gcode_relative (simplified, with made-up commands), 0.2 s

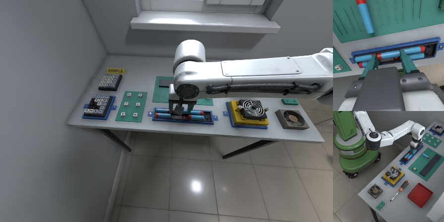R 764 206 34, 1 0 -100, 14 -99 0, 64. Base. Camera 509 209 428, 51 11 -85, 21 -98 0

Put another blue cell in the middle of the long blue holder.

G91 G1 X0.1 Y0.2 Z-0.3 A0.0 B0.0 C0.0 S79.3
